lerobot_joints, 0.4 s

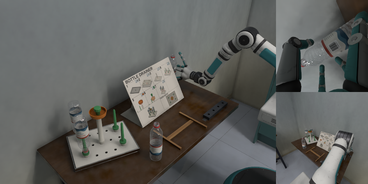R joints -3 56 97 4 -64 -92, 841 32 126, 100 0 0, 0 100 0, 85, tips 0 -50 147, 111 -36 131, 30 41 146, -30 41 147, -112 -36 130. Torso joints 695. Base. Camera -116 1393 997, 59 -60 -54, -72 -69 -2
{"j1.pos": -3.3, "j2.pos": 56.4, "j3.pos": 97.4, "j4.pos": 3.7, "j5.pos": -63.8, "j6.pos": -91.7, "grip.pos": 54, "thumb_x.pos": 0.0, "thumb_y.pos": -49.7, "thumb_z.pos": 146.8, "index_x.pos": 110.9, "index_y.pos": -36.0, "index_z.pos": 131.0, "middle_x.pos": 29.8, "middle_y.pos": 41.2, "middle_z.pos": 146.4, "ring_x.pos": -29.9, "ring_y.pos": 41.3, "ring_z.pos": 146.8, "little_x.pos": -111.9, "little_y.pos": -36.2, "little_z.pos": 129.8, "t1.pos": 694.7, "forward.pos": 0.0, "left.pos": 0.0, "turn_left.pos": 0.0}

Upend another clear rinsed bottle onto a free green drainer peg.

{"j1.pos": -3.3, "j2.pos": 57.0, "j3.pos": 95.6, "j4.pos": 3.7, "j5.pos": -62.6, "j6.pos": -91.8, "grip.pos": 52, "thumb_x.pos": 0.0, "thumb_y.pos": -47.7, "thumb_z.pos": 146.7, "index_x.pos": 112.7, "index_y.pos": -36.4, "index_z.pos": 129.3, "middle_x.pos": 28.4, "middle_y.pos": 39.3, "middle_z.pos": 146.4, "ring_x.pos": -28.4, "ring_y.pos": 38.8, "ring_z.pos": 146.8, "little_x.pos": -113.0, "little_y.pos": -36.5, "little_z.pos": 129.0, "t1.pos": 694.7, "forward.pos": -0.1, "left.pos": -0.1, "turn_left.pos": 0.0}
